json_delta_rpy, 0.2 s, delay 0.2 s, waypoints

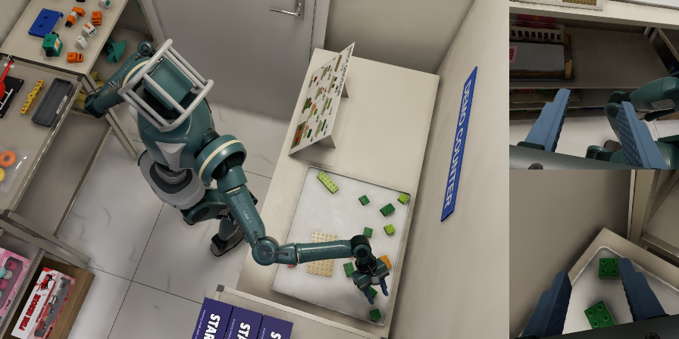R 164 -854 133, -17 -69 -70, -97 23 1, 46. L 220 249 144, 23 -85 -47, -97 -26 0, 46. Base. Camera -235 -801 1741, 23 33 -92, 75 -66 -5

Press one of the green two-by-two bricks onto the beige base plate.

{"right": {"position": {"x": -17.4, "y": -27.9, "z": -20.6}, "rotation": {"roll": 0.1, "pitch": -0.3, "yaw": -8.0}, "grip": 0.41}, "left": {"position": {"x": 0.3, "y": 0.0, "z": 0.1}}, "base": {"forward": 0.1, "left": 0.1, "turn_left": 0.0}}
